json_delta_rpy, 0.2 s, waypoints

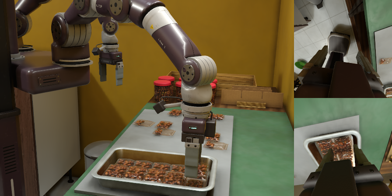R 30 -719 872, -2 0 -100, -85 -53 2, 65. L 348 -32 919, 0 0 -100, 0 -100 0, 94. Base. Camera -606 -1205 1248, 68 68 -26, 71 -70 1

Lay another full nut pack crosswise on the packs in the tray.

{"right": {"position": {"x": -1.4, "y": -1.7, "z": -0.5}, "rotation": {"roll": -0.4, "pitch": 0.2, "yaw": -0.4}, "grip": 0.60}, "left": {"position": {"x": 0.2, "y": 0.4, "z": -0.1}}}
